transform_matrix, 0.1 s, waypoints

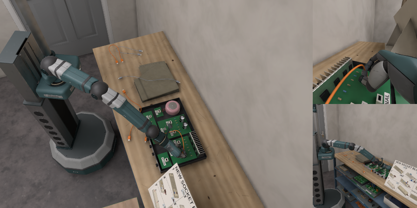R 856 -309 45, 66 23 -72, 45 -89 12, 0, tips 20 40 103, 20 50 104, 7 44 67. Base. Camera 759 -894 1410, -6 55 -83, 99 12 0
matrix: 0.607 0.445 0.658 0.856 0.397 -0.887 0.234 -0.309 0.688 0.120 -0.715 0.045; gripper: 0.000; thumb: 0.020 0.040 0.103; index: 0.020 0.050 0.104; middle: 0.007 0.044 0.067
base: 0.000 0.000 0.000

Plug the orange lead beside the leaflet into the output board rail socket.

matrix: 0.620 0.451 0.642 0.854 0.394 -0.887 0.243 -0.308 0.679 0.103 -0.727 0.019; thumb: 0.021 0.061 0.088; index: 0.024 0.031 0.089; middle: 0.007 0.044 0.063
base: 0.000 0.000 -0.001
